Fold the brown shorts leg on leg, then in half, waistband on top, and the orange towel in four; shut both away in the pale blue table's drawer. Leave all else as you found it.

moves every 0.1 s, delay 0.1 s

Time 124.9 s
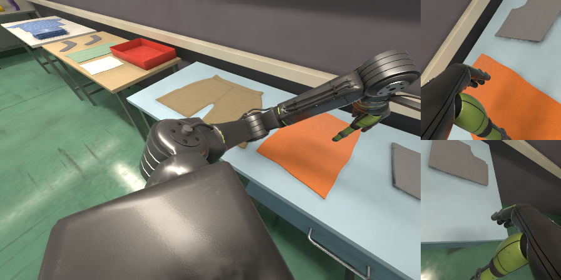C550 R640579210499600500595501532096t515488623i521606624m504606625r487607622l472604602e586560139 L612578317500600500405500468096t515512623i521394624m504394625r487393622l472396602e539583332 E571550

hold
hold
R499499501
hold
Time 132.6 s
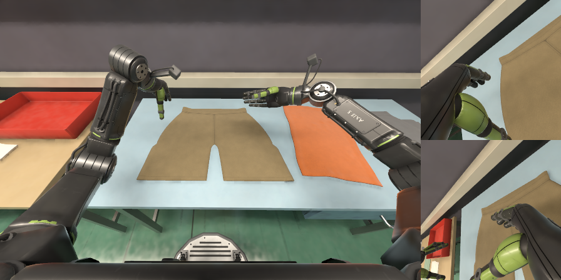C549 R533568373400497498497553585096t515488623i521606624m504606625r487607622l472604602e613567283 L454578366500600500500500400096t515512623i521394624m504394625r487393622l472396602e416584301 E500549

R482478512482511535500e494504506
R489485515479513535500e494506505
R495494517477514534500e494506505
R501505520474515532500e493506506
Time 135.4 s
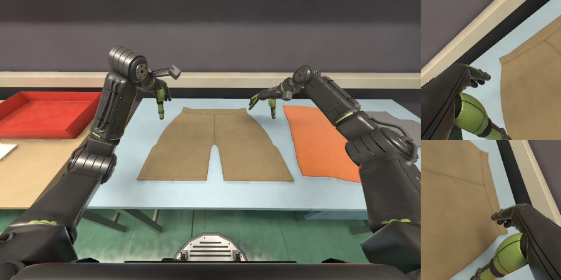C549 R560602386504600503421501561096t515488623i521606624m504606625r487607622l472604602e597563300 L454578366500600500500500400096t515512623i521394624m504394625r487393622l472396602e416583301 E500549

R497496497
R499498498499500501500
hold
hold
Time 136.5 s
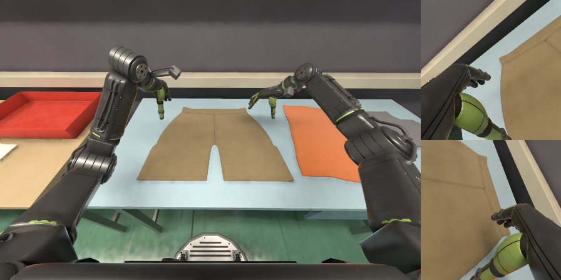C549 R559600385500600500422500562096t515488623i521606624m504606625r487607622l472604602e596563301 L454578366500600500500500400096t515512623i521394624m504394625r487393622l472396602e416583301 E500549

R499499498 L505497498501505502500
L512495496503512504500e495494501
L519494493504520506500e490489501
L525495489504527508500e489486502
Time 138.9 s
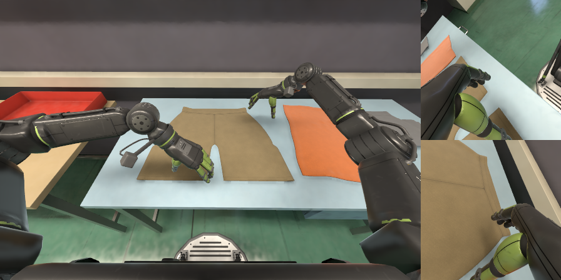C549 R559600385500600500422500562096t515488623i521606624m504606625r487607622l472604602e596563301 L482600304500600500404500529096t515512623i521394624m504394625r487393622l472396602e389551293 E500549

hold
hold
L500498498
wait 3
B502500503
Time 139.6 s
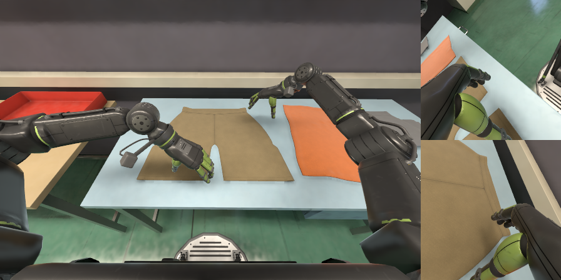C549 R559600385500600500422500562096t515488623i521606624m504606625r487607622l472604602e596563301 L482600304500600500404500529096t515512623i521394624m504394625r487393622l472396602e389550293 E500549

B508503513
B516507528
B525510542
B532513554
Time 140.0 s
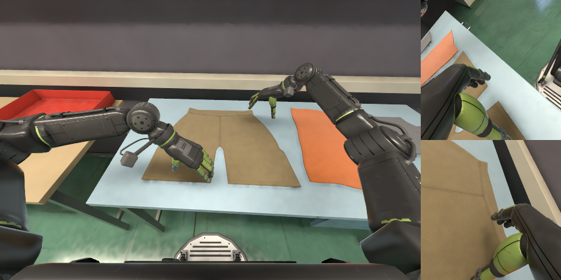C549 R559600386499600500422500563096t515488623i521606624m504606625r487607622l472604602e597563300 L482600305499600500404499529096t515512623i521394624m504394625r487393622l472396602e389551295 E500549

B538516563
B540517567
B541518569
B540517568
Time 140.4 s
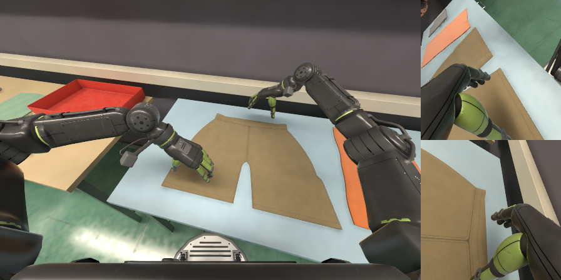C549 R559600385500600500422500562096t515488623i521606624m504606625r487607622l472604602e595563301 L482600304500600500404500529096t515512623i521394624m504394625r487393622l472396602e388550292 E500549

B535515560
B530513551
B523510539
B515506526
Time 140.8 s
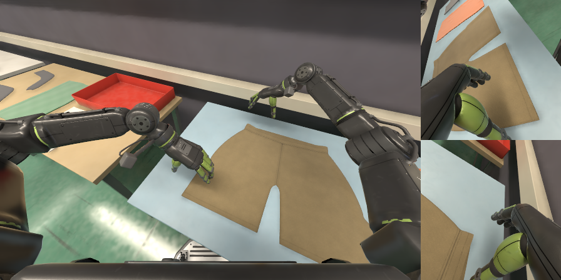C549 R559600385500600499422501562096t515488623i521606624m504606625r487607622l472604602e599563297 L483600303500600500404500529096t515512623i521394624m504394625r487393622l472396602e391550292 E500549

hold
hold
hold
hold
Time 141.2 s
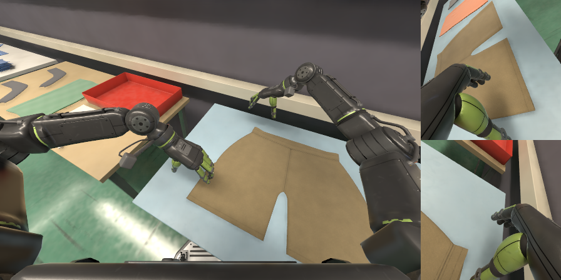C549 R559600385500600500422500562096t515488623i521606624m504606625r487607622l472604602e597563300 L483600304500600500404500529096t515512623i521394624m504394625r487393622l472396602e388550292 E500549

hold
hold
hold
hold
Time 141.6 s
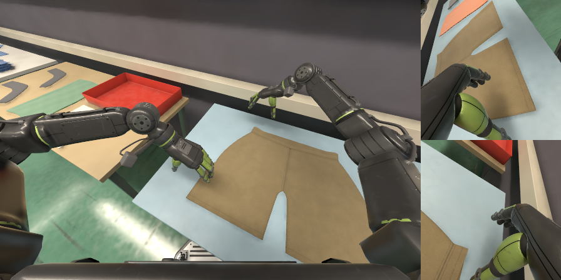C549 R559600385500600499422500563096t515488623i521606624m504606625r487607622l472604602e596563301 L482600304500600500404500529096t515512623i521394624m504394625r487393622l472396602e389550292 E500549

hold
hold
R499506498t500505501i500495501m500494500r500494500l500496502 L500506498500501500500t500495501i500505501m500506500r500506500l500504502
R498514497500499500500t500511501i500488501m500488500r500488500l500491505 L500515497t500489501i500512501m500512500r500512500l500509505
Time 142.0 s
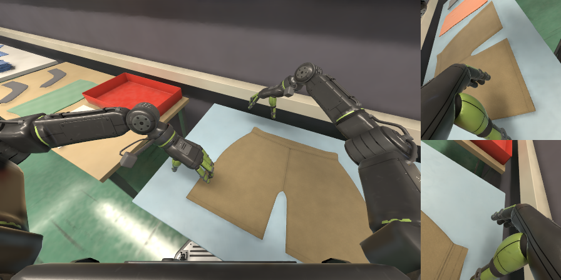C549 R559600385500600500422500563096t515488623i521605624m504606625r487606622l472604602e596563301 L482600304500600500404500529096t515512623i521395624m504394625r487393622l472396602e389550293 E500549

R497522495t500513501i500486501m500488500r500488500 L500524496500502500500t500487501i500514501m500512500r500512500
R496527493500499500500t500513500i500489500m500488500r500488500l501494503 L500529495501503500500t500487500i500511500m500512500r500512500l500506503
R496531493500498500500t500512500i500489500m500488500r500488500l501491503 L500531494501503500500t500488500i500511500m500512500r500512500l501509503
R497530493t500503500i500501500m500497500r500494500 L501531494500503499500t500497500i500499500m500503500r500506500
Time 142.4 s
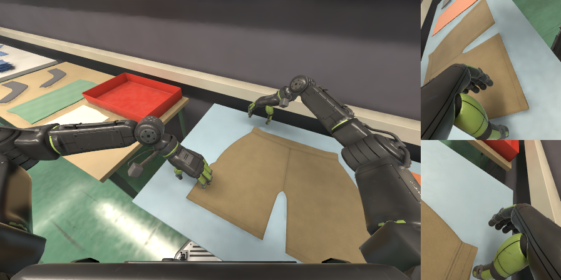C549 R558612383500600499421500561071t515504624i521589626m504590625r488591622l472595607e597568299 L483612303499600500405499532071t515496624i521411626m504410625r488409622l472405607e389556293 E500549

R497524495501499500500t500512500i500494500m500497500r500494500l500492501 L500525495t500488500i500506500m500503500r500506500l500508501e504510501
R498517496t500504500i500496500m500495500r500496500l500495500 L500517497500501500500t500496500i500504500m500505500r500504500l500505500e502506501
R498508497500499500500i500497500m500495500 L500508498i500503500m500505500
Rt500503500i500499500m500499500 L500502498t500497500i500501500m500501500l500501500
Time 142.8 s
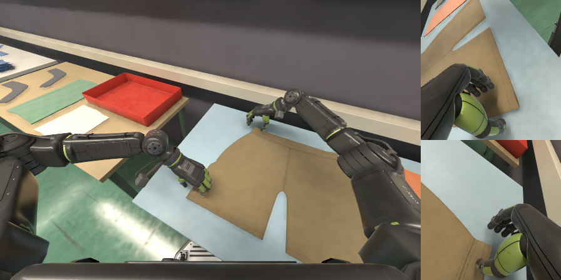C549 R557622381500600500420500560056t515512624i521583626m504583625r488582622l473584609e596573297 L483622301500600500406500535055t515488624i521417626m504417625r488417622l473416609e390561293 E500549

Rt501519497i500491499m500496499 Lt501481497i500509499m500504499
Rt500499500i500498500m500499500 Lt500501500i500502500m500501500
Rt500494500m500499500 Lt500506500m500501500
R500500499 L499500499
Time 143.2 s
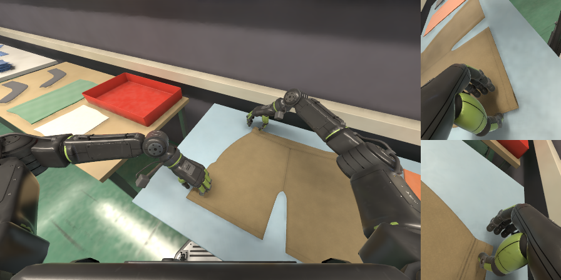C549 R557622382500600500420500559050t515516624i521580626m504581625r488582622l473584609e596573298 L483622301500600500406500535049t515484624i521420626m504419625r488418622l472416609e390561293 E500549

R500501499 L499501499
R499502499 L500502499
R499502499 L500502499
R500502499 L500502499
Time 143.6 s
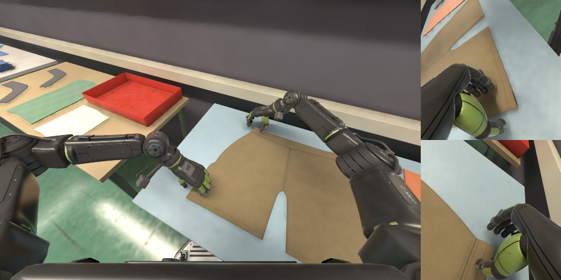C549 R556623382500600500420500559054t515512624i521581626m504581625r488582622l473584609e596574298 L483623301500600500406500535054t515488624i521419626m504419625r488418622l472416609e390562293 E500549

R500502499 L500502499
L500502499
R500501498 L499502499
R500502498 L499502499
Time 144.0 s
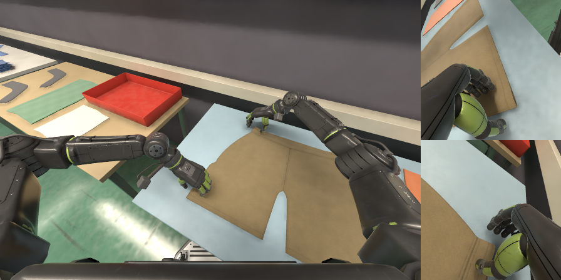C549 R557624382500600500420500559054t515512624i521581626m504581625r488582622l473584609e596574297 L483624301500600500406500535054t515488624i521419626m504419625r488418622l472416609e390562293 E500549

R500502499 L500502499
R499502499 L500502499
R499502499
R499502499 L500501499
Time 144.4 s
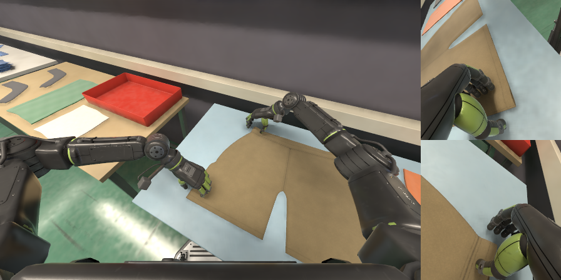C549 R557625382500600500420500559054t515512624i521581626m504581625r488582622l473584609e596575297 L483625301500600500406500535054t515488624i521419626m504419625r488418622l472416609e391563293 E500549

R500502499 L500502499
R500502499 L500502499
R500501499 L499502499
R500501499 L499502499
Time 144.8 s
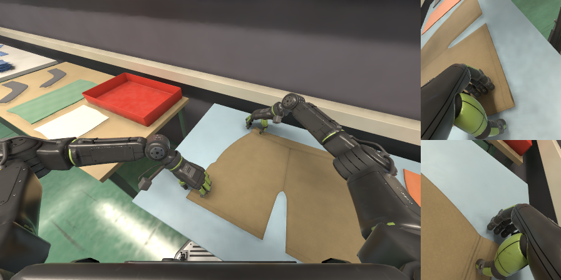C549 R557627382500600500419500559054t515512624i521581626m504581625r488582622l473584609e595576297 L483626301500600500406500535054t515488624i521419626m504419625r488418622l472416609e391563293 E500549

R500501499 L499502499
R499502499
R500502499
R500501499 Li500500499
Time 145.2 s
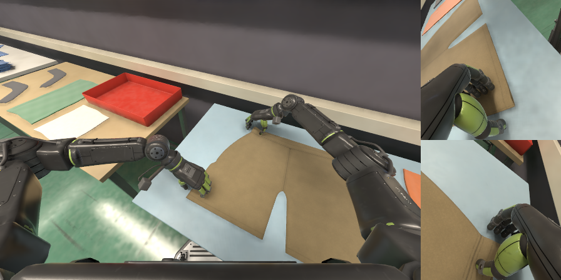C549 R557628382500600500420500559054t515512624i521581626m504581625r488582622l473584609e595576298 L483626301501600500406501535054t515488624i521419626m504419625r488418622l472416609e391564293 E500549

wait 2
Rt500506500i500495499m500495500r500495500l500494500 Lt500495500i500505500m500504500r500505500l500506500
hold
Ri500495500m500495500r500495500l500494500 Lt500495500m500504500r500505500l500505500
Ri500496500m500495500r500495500l500494500 Lt500496500i500504500m500504500r500505500l500505500
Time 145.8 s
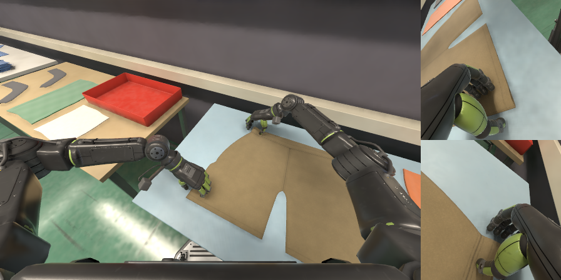C549 R557628382500600500420500559048t515515624i521577625m504577625r488578622l473579609e595576298 L483627301501600500406501535047t515484624i521421625m504421625r488422622l472421609e390564293 E500549

Rt500504500i500496500m500495500r500495500l500494500 Lt500496500i500504500m500504500r500505500l500505500
Rt500505500i500495500m500495500r500495500l500495500 Li500504500m500504500r500505500l500505500
Rt500499500i500496500m500495500r500495500l500495500 Lt500497500i500504500m500504500r500505500l500505500
Rt500499500i500496500m500495500r500495500l500495500 Lt500496500i500504500m500504500r500505500l500505500
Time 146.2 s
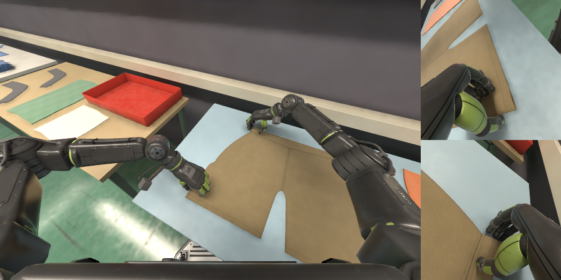C549 R557628382500600500420500559041t515516624i521572625m504572625r488572622l473572609e595576298 L483627301501600500406501535041t515480624i521424625m504424625r488427622l472427609e390564293 E500549

Ri500496500m500495500r500495500l500495500 Li500504500m500504500r500505500l500505500
R500502499i500496500m500495500r500495500l500495500 Lt499496500i500499500m500499500r500505500l500505500
Ri500496500m500495500r500495500l500495500 Lt499496500r500505500l500505500
Ri500496500m500495500r500495500l500495500 L499502499t500496500r500505500l500505500
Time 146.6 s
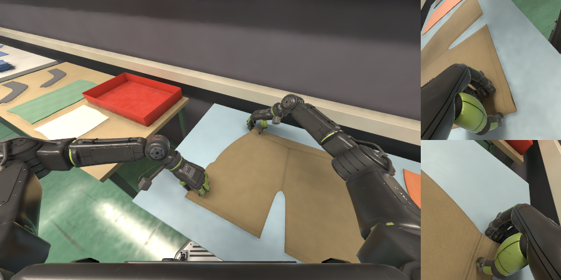C549 R557628382500600500420500559036t516515624i521567625m504565625r488565622l472565609e595576298 L483627301501600500406501535035t515475624i521426625m504426625r488435622l472434609e391564293 E500549

R500503498i500496500m500495500r500495500l500495500 Lt500496500m500499501r500505500l500505500
Ri500496500m500495500r500495500l500495500 Lt500496500r500505500l500505500
Ri500496500m500495500r500495500l500495500 Lt500496500r500505500l500505500
Ri500496500m500495500r500495500l500495500 L499503499t500496500r500505500l501505500
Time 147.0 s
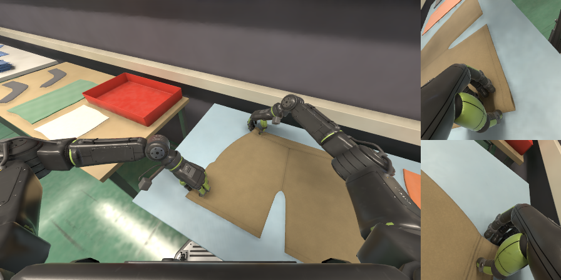C549 R557628382500600500420500559031t515515624i521562625m504560625r488560622l472560609e595576298 L483627301501600500406501535031t515471624i521425625m504426625r488440622l472439609e391564293 E500549

Ri500495500m500495500r500494500l500495500 Lt500496500r500505500l501505500
Ri500495500m500495500r500494500l500495500 L499502499t500496500r500505500l500505500
Ri500495500m500495500r500494500l500495500 Lt500496500r500506500l500505500
R501504499i500495500m500494500r500494500l501495500 Lt500496500r500506500l500505500
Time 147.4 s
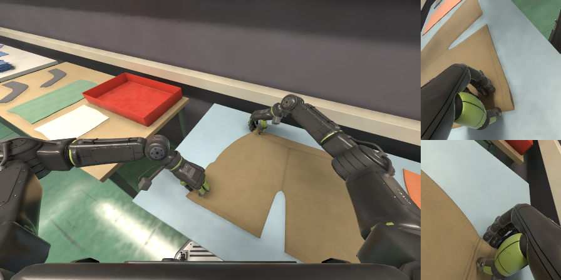C549 R557628382500600500420500559025t515515624i521557625m504554626r488553622l472553609e595576298 L483627302501600500406501535026t515467624i521425625m504426625r488446622l472446609e391564293 E500549

Ri500495500m500494500 Lt500496500r500505500
R500503498i500494499 Lt500496500
Ri500494499 L500503499t500495500
R501503499t500509500i500498499m500499499 Lt500495500
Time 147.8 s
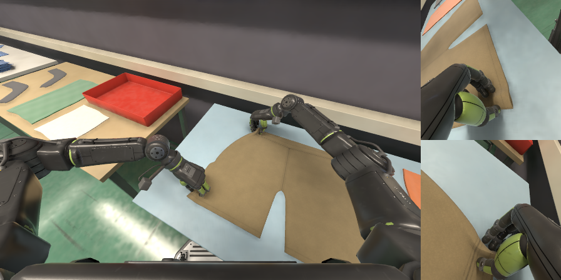C549 R556628382500600500420500559019t515515624i521551626m504547626r488547622l473549609e595576298 L483627302501600500406501535022t515462625i521425625m504426625r488453622l472451609e391564293 E500549

Rt501514499i500497499m500498499 Lt500495500
Rt501517498i499496498m500498498 L499502499t500493500
Rt500516498i500497499m500498499
Lt500496499m500500501r499493500l499496501
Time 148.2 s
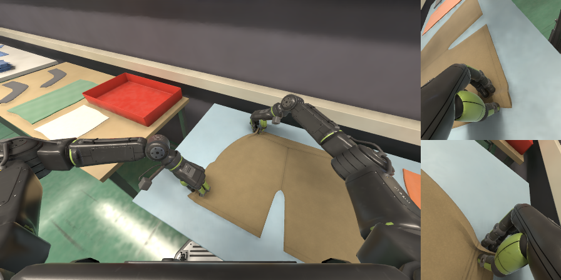C549 R557628382500600500420501559005t516525624i520544623m504545624r488547622l473548609e595576298 L483627302501600500406501535016t515457625i521425625m504426625r488453622l472451609e391564293 E500549

Rt500510499i500499500 Lt500494497i500504500m500504500r500479500l500480500
Ri500497499 Lt501492497i500506500
Lm500504500r501488500
Rt500509498 L499503499
